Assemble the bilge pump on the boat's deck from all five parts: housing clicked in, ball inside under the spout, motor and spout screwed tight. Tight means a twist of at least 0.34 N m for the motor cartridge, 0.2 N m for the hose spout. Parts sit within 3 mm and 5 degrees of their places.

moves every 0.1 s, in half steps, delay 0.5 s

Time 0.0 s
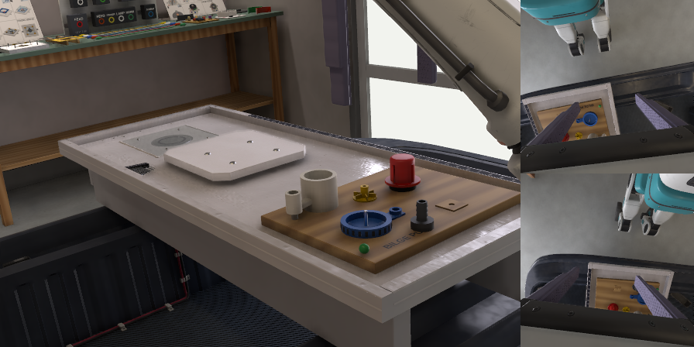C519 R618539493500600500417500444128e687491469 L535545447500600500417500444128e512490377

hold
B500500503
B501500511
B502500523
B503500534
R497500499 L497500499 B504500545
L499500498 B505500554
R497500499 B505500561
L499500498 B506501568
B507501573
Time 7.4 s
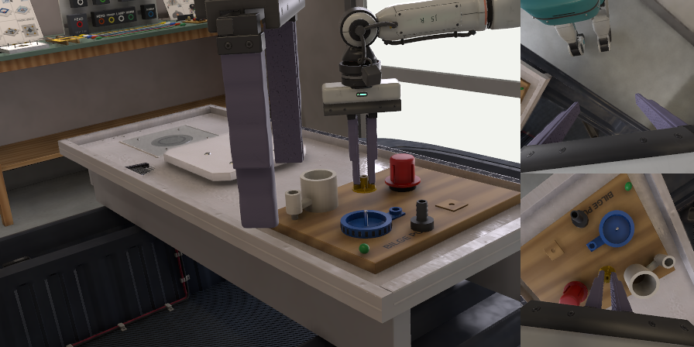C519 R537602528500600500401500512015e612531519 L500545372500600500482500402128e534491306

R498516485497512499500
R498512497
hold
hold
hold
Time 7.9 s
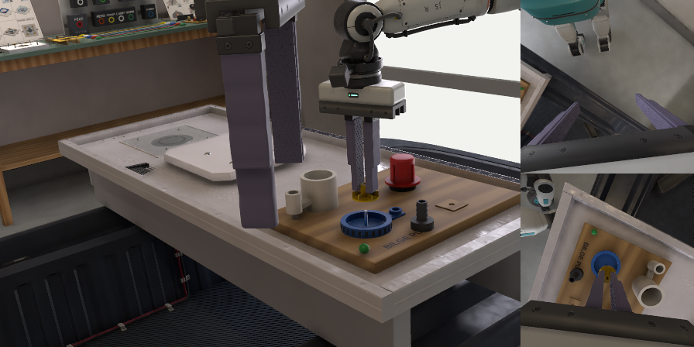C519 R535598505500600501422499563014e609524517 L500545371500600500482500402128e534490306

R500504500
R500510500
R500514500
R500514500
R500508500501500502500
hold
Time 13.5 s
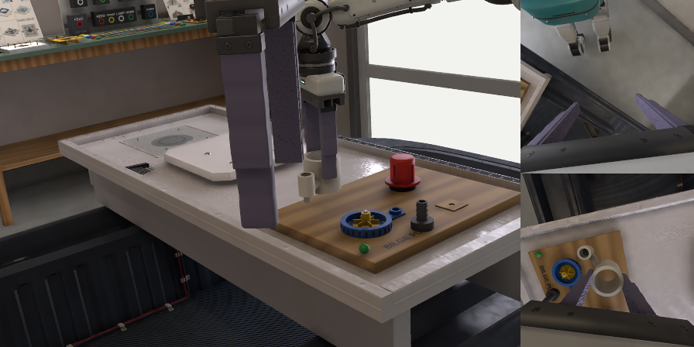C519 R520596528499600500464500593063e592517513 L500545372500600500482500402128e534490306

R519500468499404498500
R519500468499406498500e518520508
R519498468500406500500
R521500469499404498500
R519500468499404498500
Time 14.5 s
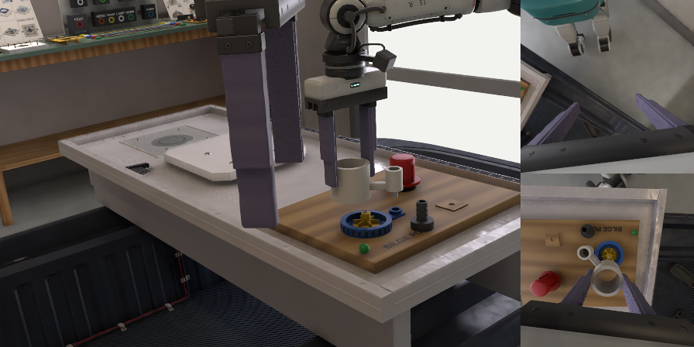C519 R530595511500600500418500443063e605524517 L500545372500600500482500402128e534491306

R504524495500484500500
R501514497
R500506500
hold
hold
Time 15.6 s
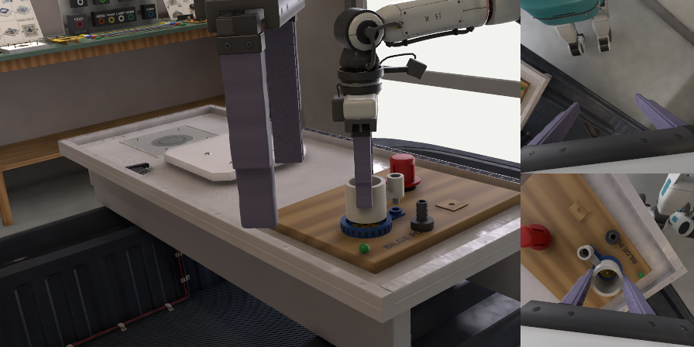C519 R535601503500600500482500402063e608529518 L500545372500600500482500402128e534491306

R500514500
R500508500
R500504500
hold
hold
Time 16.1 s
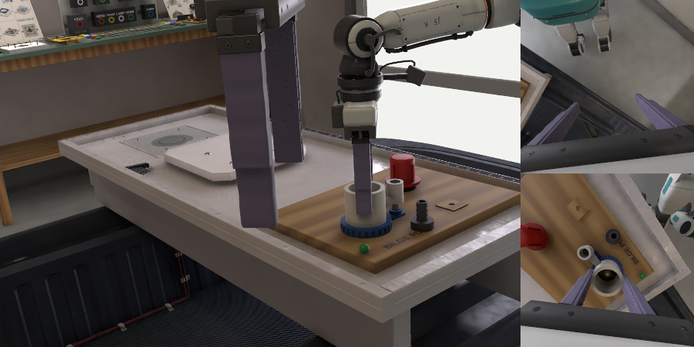C519 R535604503500600500482500402063e608529518 L500545372500600500482500402128e534490306

R500510500
R500518500
R500524500
R500530500
hold
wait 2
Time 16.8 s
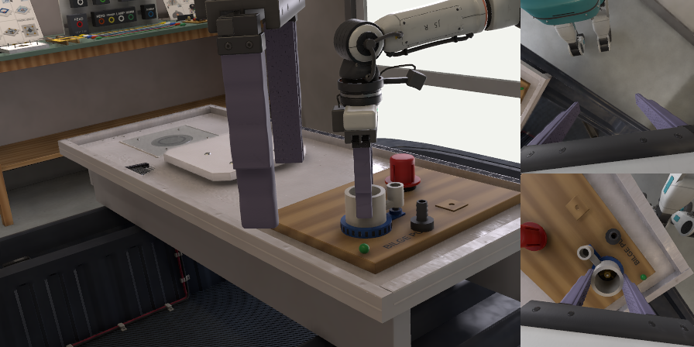C519 R534605503500600500482500402063e608530519 L500545371500600500482500402128e534490306

R503538501
R503544501
hold
hold
R501532502
R501520502
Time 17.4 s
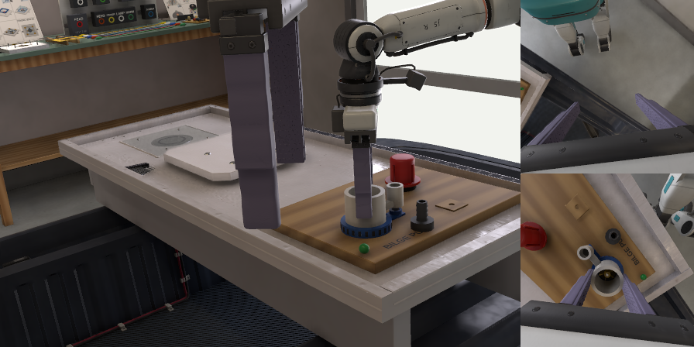C519 R534605503500600501482501402063e607529518 L501545371500600500482500402128e534490306

R500508500
R500498500
R500496500
hold
hold
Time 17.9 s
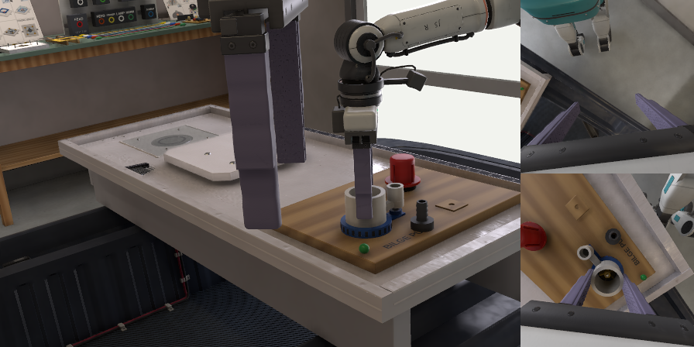C519 R534605503500600501482501402063e607530518 L501545371500600500482500402128e534490306

hold
R500498500498500501521
R500500500
hold
hold
hold
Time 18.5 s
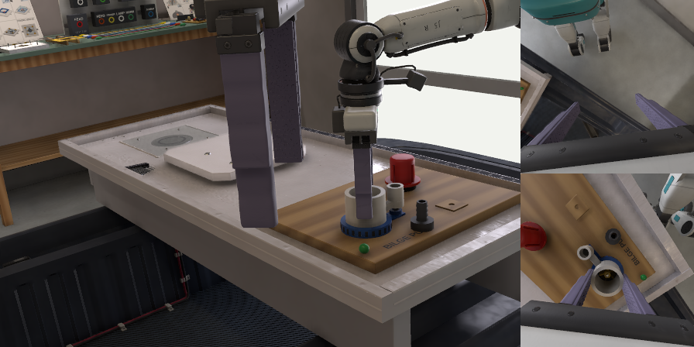C519 R534605503500600500482500402063e608530519 L500545372500600500482500402128e534490306

hold
hold
hold
R500480500
R499458498
R499436491502508499500
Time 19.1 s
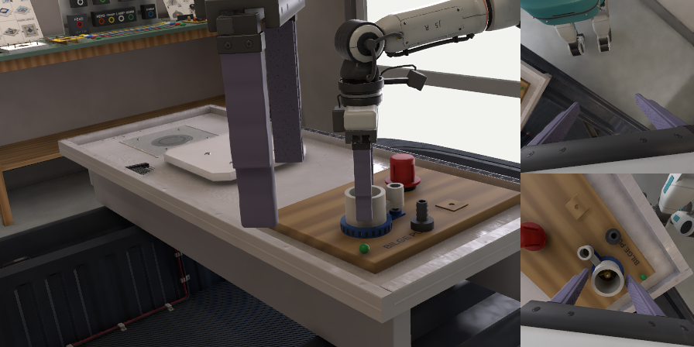C519 R534605503499600500482500402084e608530519 L500545372500600500482500402128e534490306

R497428479501520497500
R492450449499544498500e478462490
R487482422500566500460e469458486
R486510411500574500460e460458484
R488528419498570501460
R491550445498548501462
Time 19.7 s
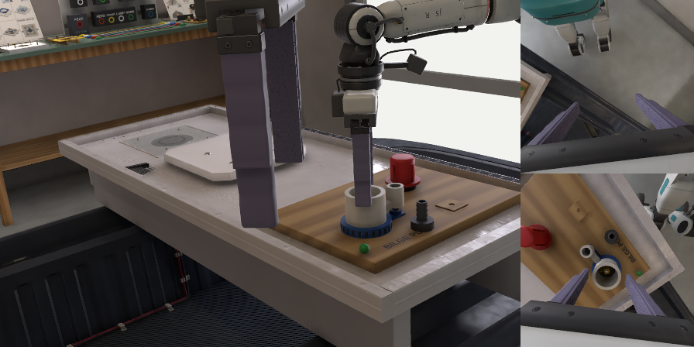C519 R534597502499600500480500402084e608528518 L500545372500600500482500402128e534490306

R496566472497524499500
R498562489
R501546497498502501500
R500526500
hold
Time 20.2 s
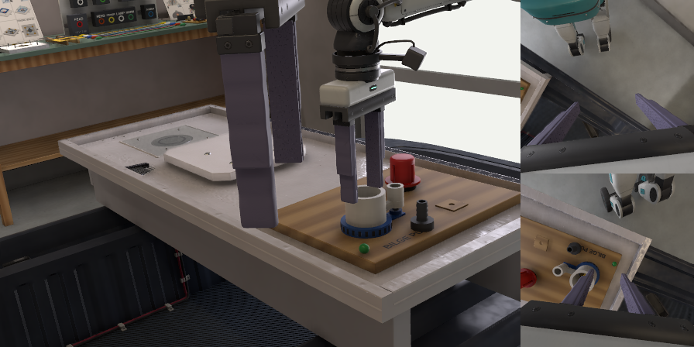C519 R531594482500600501428500431044e597516513 L500545371500600500482500402128e534490306

hold
hold
hold
hold
R500512500
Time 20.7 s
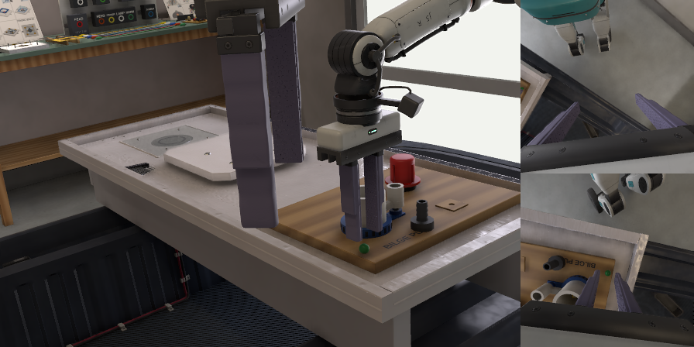C519 R531606480500600500423500436034e594517514 L500545372500600500482500402128e534490306

R499524498
R500528500
R500524500
R500514500
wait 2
R500500500500500500466
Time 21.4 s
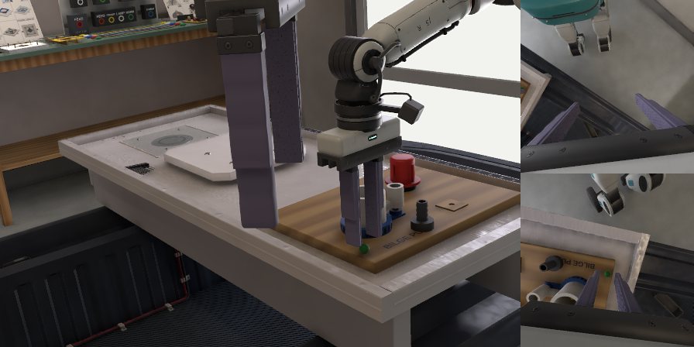C519 R530609480500600500423500436034e593518514 L500545372500600500482500402128e534490306

hold
R500502500
hold
hold
hold
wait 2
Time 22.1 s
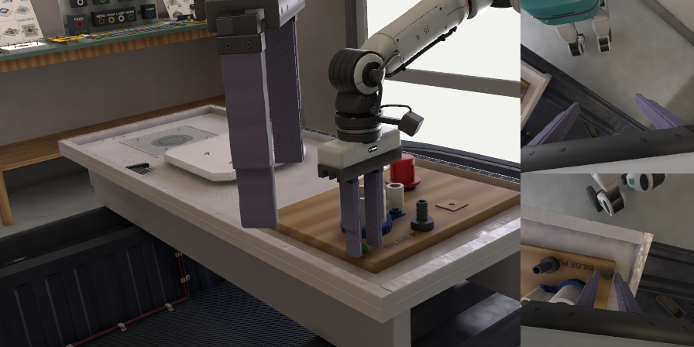C519 R530612480500600500423500436034e592518514 L500545372500600500482500402128e534490306

R500476500
R501450502
R504424507500506500500
R508412518500514500500
R525432548502536499500e555518515
R542464577502558499500
R550486594499570498500
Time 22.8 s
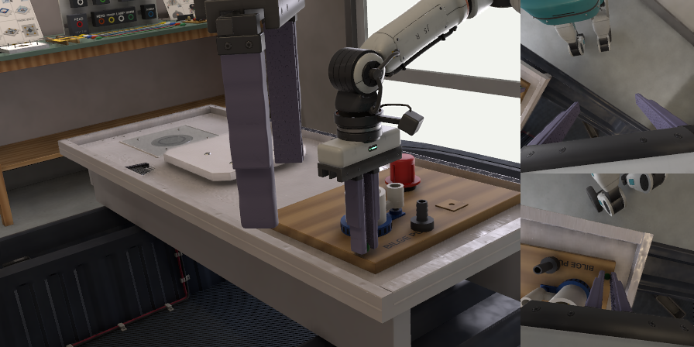C519 R530609480500600500423500436014e594517514 L500545372500600500482500402128e534490306

R551496595501572497500
R550500594502572496500
R547504589503568498500
R534520563502548499500
R520534535501526497500
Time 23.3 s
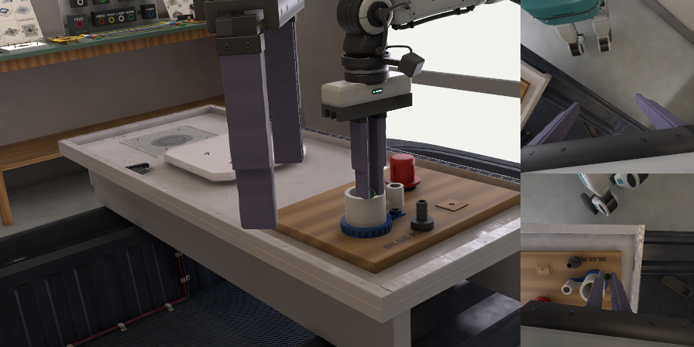C519 R536592490499600500409499458014e607522516 L500545371500600500482500402128e534490306

R509528516
R503516505502504499500
hold
hold
hold
